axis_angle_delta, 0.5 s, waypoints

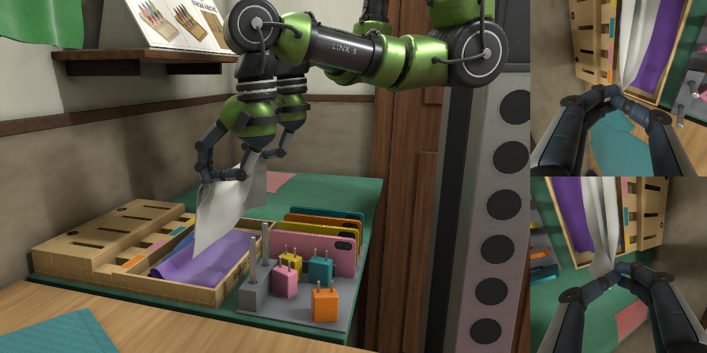R 364 100 187, 55 -13 -83, 81 -18 57, 0, tips 0 -5 141, 12 4 144, -12 3 144. L 406 291 186, 55 -13 -82, -80 17 -57, 0, tips 0 -2 139, 12 -7 144, -12 -5 143. Base. Camera 251 915 350, 11 -96 -25, -99 -11 -1

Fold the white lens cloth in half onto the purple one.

right position: -1.9 2.7 -1.0; rotation: 0.21 0.91 0.37 1.4; thumb: 0.0 1.6 -0.9; index: 0.0 -1.2 -0.6; middle: 0.0 -1.4 -0.7
left position: -1.9 2.7 -1.1; rotation: 0.43 0.85 0.29 1.7; thumb: 0.0 -1.3 -0.8; index: 0.0 1.5 -0.8; middle: 0.0 1.2 -0.6
